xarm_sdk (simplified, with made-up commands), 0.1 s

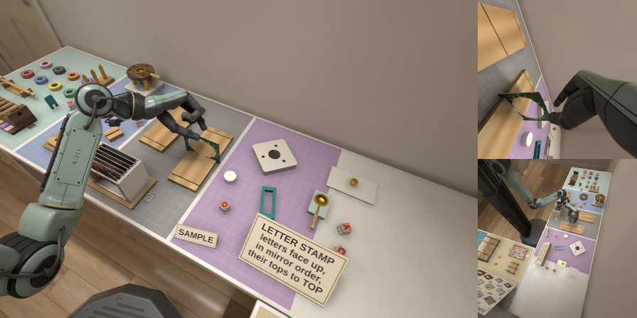R 613 -218 129, -6 -73 -68, 94 -27 20, 6, tips 20 38 149, 21 74 150, 8 53 89, -13 48 80. Base. Camera 155 -409 619, 61 9 -78, 21 -98 5
arm.set_servo_cartesian([612.6, -217.9, 129.1, 163.4, 44.4, 62.0])
arm.set_gripper_position(45)
arm.move_thumb(19.6, 38.2, 148.8)
arm.move_index(20.9, 74.2, 150.0)
arm.move_middle(7.5, 52.6, 89.2)
arm.move_ring(-13.3, 48.2, 79.7)
base.move(0.0, 0.0, 0.0)

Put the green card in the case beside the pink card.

arm.set_servo_cartesian([613.5, -216.8, 125.9, 163.4, 44.4, 62.0])
arm.set_gripper_position(46)
arm.move_index(21.2, 74.2, 150.0)
arm.move_middle(7.9, 52.2, 89.0)
